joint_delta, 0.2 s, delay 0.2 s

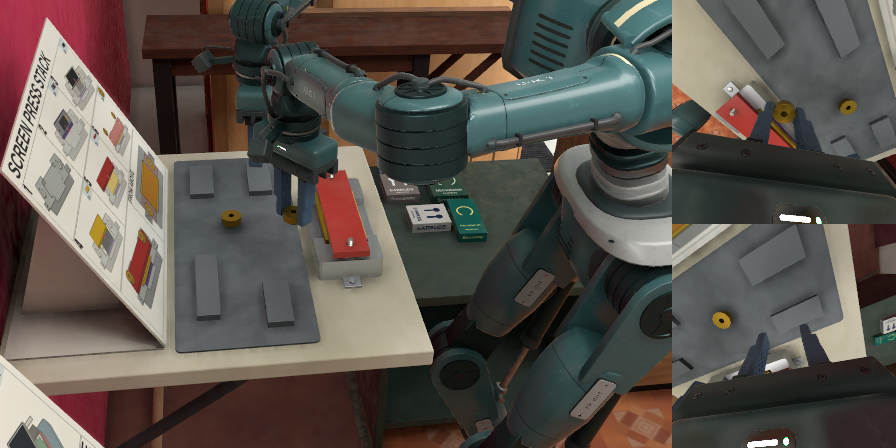R joints 78 33 -87 93 -100 87 -110, 484 -133 73, 0 0 -100, -18 -98 0, 44. L joints 89 21 -101 96 88 -79 116, 444 48 81, 0 1 -100, 66 -75 0, 28. Torso joints 431. Base. Camera 529 1063 759, -12 -82 -57, -99 12 3

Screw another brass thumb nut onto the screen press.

R506335486313498483315500 L499585493673469498800490 B500500500
